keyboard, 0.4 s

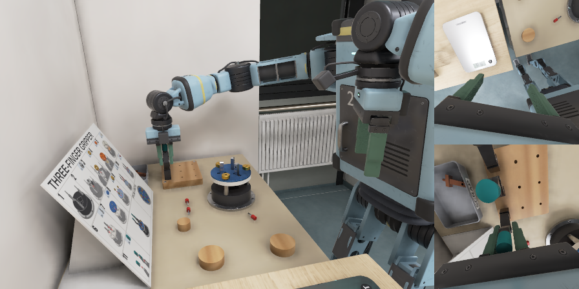R -192 372 909, 1 100 0, 98 -1 21, 24. L 251 191 453, 0 100 0, 30 0 95, 94. Base. Camera 473, -1 33 94, 100 4 0

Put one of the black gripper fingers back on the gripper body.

R> r3 x24
